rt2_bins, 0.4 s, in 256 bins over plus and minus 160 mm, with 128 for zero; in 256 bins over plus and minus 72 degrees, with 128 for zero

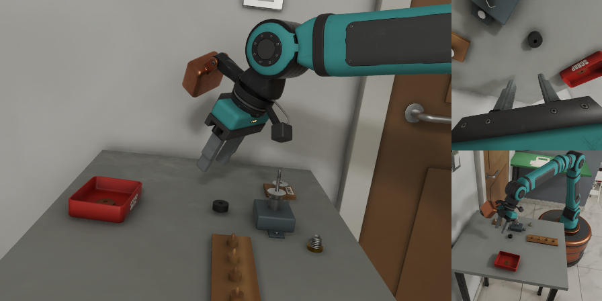R 656 -670 71, 29 -33 -90, 75 66 0, 46. Camera 825 17 293, -25 -93 -27, -97 23 11

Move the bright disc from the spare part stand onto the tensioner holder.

0 57 113 126 128 128 120 149
